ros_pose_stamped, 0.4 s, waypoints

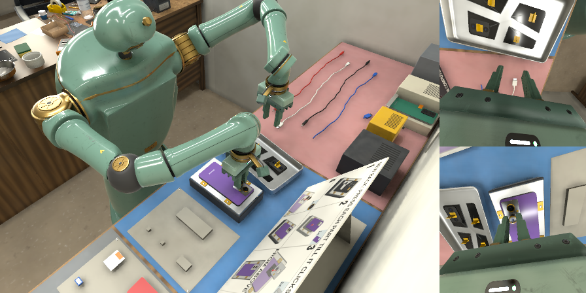R 585 22 74, 0 0 -100, 0 -100 0, 16. L 513 269 108, 0 -1 -100, -99 15 0, 40. Base. Camera 901 -401 790, -46 50 -73, 74 67 -1
right_pose: {position: {x: 0.5852, y: 0.0222, z: 0.0745}, orientation: {x: -1.000, y: 0.001, z: -0.002, w: 0.002}}
right_gripper: {position: 0.0160}
left_pose: {position: {x: 0.5126, y: 0.2694, z: 0.1079}, orientation: {x: 0.653, y: -0.758, z: 0.002, w: 0.003}}
left_gripper: {position: 0.0402}
base: {forward: 0.0000, left: 0.0000, turn_left: 0.000}

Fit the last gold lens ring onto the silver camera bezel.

right_pose: {position: {x: 0.5852, y: 0.0211, z: 0.0661}, orientation: {x: -1.000, y: 0.000, z: -0.002, w: 0.002}}
right_gripper: {position: 0.0121}
left_pose: {position: {x: 0.5125, y: 0.2695, z: 0.1078}, orientation: {x: 0.653, y: -0.757, z: 0.002, w: 0.002}}
